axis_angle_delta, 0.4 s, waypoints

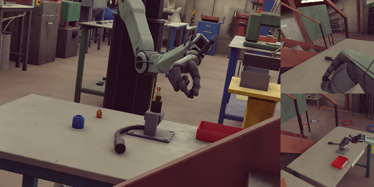R 632 524 160, 52 55 -65, 73 -69 0, 3, tips 19 39 148, 21 71 150, 8 52 77, -14 51 68. Camera 2093 900 458, -91 -35 -21, -38 92 13

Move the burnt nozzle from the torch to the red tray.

position: -4.0 8.0 -3.4; rotation: -0.63 0.55 0.55 9.1; gripper: 0.0; thumb: 0.1 1.4 -0.4; index: 0.2 -1.3 -0.4; middle: 0.0 0.0 -0.1; ring: 0.0 0.1 -0.1
